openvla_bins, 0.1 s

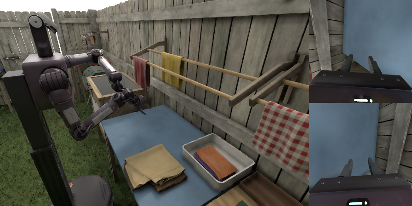R -58 54 1190, 53 52 66, 62 -77 11, 44. L -162 -9 1324, 53 52 67, -62 78 -11, 46. Base. Camera 811, -1 -90 -44

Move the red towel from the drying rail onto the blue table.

128 121 125 128 128 128 103 128 120 124 128 128 128 106 128 128 128
